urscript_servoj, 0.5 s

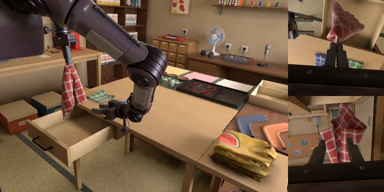R joints 45 40 -98 71 -14 55 27, 389 -34 880, -16 97 -19, -99 -16 0, 43. L joints 96 54 -98 130 -73 3 -8, 359 125 1075, 0 -22 -98, -9 97 -22, 3. Torso joints 859. Base. Camera -197 -714 1332, 75 54 -39, 60 -80 6
servoj([0.7906, 0.6900, -1.7072, 1.2376, -0.2513, 0.9676, 0.4790]) # right
rq_move(156) # right
servoj([1.6798, 0.9440, -1.7177, 2.2739, -1.2704, 0.0608, -0.1456]) # left
rq_move(249) # left
set_torso([0.859])
set_base([0.000, 0.000, 0.0000])

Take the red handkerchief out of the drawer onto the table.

servoj([0.7780, 0.6604, -1.6960, 1.1875, -0.2408, 1.0333, 0.4769]) # right
servoj([1.6873, 0.9366, -1.7164, 2.2747, -1.2795, 0.0645, -0.2367]) # left
rq_move(255) # left
set_base([0.000, 0.000, 0.0002])
